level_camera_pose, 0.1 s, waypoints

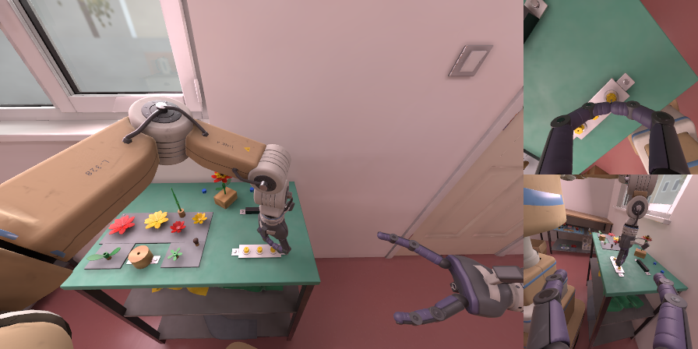R 260 363 162, -94 21 27, 23 -19 95, 126, tips 0 -74 146, 0 74 147. L 33 497 298, 5 100 5, 74 0 -67, 0, tips 0 7 130, 0 -6 131. Base. Camera 530, 0 60 80, 100 0 0
R565591290406521527523481595126t500500500i500500500 L508624324505600505574500433000t500500500i500500500 B500500500

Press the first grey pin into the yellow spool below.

R565591290406521527523480595126 L508626324505600505574500433000t500498499i500503498 B500501499
